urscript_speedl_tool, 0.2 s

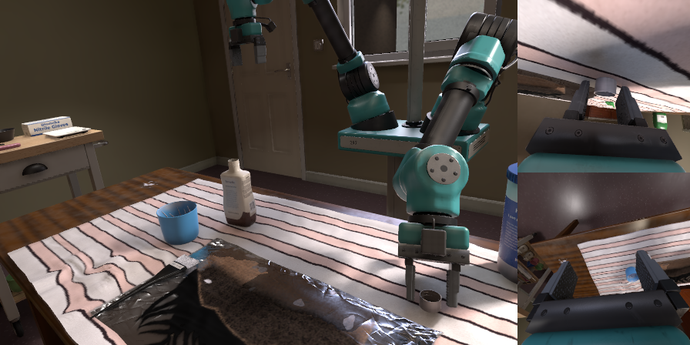R -33 4 1132, 0 100 0, 72 0 -70, 94. L 222 363 438, -22 82 -53, 92 0 -39, 44. Camera 394, -3 31 95, 99 10 0

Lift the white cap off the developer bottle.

speedl(in_tool([0.000, 0.000, 0.000, 0.00, 0.00, 0.00]), a=5) # right
rq_move(0) # right
speedl(in_tool([0.001, 0.000, 0.001, 0.02, 0.00, 0.03]), a=5) # left
rq_move(185) # left
